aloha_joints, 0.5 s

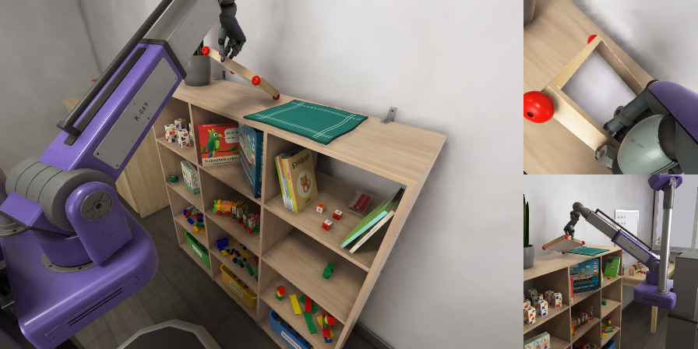R joints -18 124 215 4 -105 12, 635 224 757, -33 7 -94, 93 17 -32, 2, tips 15 40 122, 25 56 122, 6 57 123, -8 29 63, -17 31 56. Torso joints 710. Camera 33 -503 865, 63 56 -54, 67 -74 3
[-0.308, 2.166, 0.215, 0.062, -1.827, 0.214, 0.02, 0.015, 0.040, 0.122, 0.025, 0.056, 0.122, 0.006, 0.057, 0.123, -0.008, 0.029, 0.063, -0.017, 0.031, 0.056, 0.710]

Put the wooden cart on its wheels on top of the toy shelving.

[-0.389, 2.113, 0.190, -0.018, -1.719, 0.249, 0.00, 0.023, 0.080, 0.095, 0.018, 0.034, 0.112, 0.004, 0.032, 0.106, -0.008, 0.028, 0.063, -0.017, 0.031, 0.057, 0.710]
